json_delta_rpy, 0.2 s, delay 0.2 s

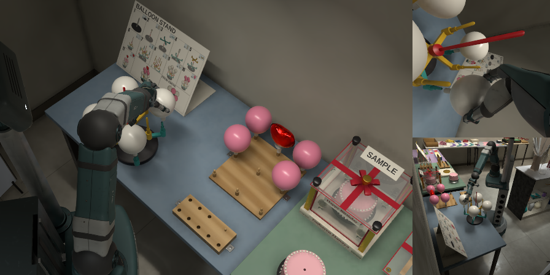R 295 588 258, 55 17 -82, -29 96 0, 85, tips 15 -4 124, 21 97 125, 4 96 125. Base. Camera 243 -533 1597, 11 57 -82, 98 -18 1

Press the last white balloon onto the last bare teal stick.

{"arm": {"position": {"x": -2.2, "y": -0.7, "z": -2.0}, "grip": 0.75}}
